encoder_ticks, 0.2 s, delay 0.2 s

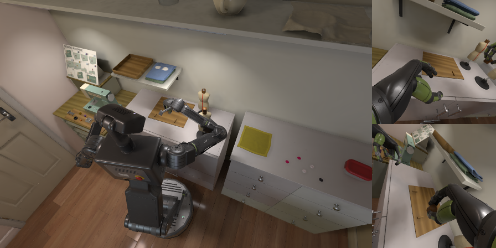R joints 61 40 -48 127 57 -78 32, 442 -56 251, 16 15 -98, 73 64 22, 17, tips 15 28 125, 24 56 125, 6 64 125, -10 42 56, -22 41 51. L joints -5 41 15 125 81 -66 36, 401 217 178, -1 -82 -58, -100 1 1, 48, tips 15 -15 125, 24 -78 125, 7 -78 125, -10 -40 66, -21 -39 60. Torso joints 474. Base. Camera -317 -382 1147, 58 16 -80, 17 -98 -7
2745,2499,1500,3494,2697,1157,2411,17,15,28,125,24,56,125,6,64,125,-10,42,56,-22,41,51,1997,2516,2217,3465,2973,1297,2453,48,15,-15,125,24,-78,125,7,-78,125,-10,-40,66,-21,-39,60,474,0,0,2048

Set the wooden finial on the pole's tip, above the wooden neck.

2752,2485,1493,3491,2689,1149,2417,2,16,50,117,22,48,122,6,52,121,-11,42,56,-22,42,51,1991,2516,2226,3456,2986,1296,2440,48,15,-15,125,24,-78,125,7,-78,125,-10,-40,66,-21,-39,60,474,1,-92,2049
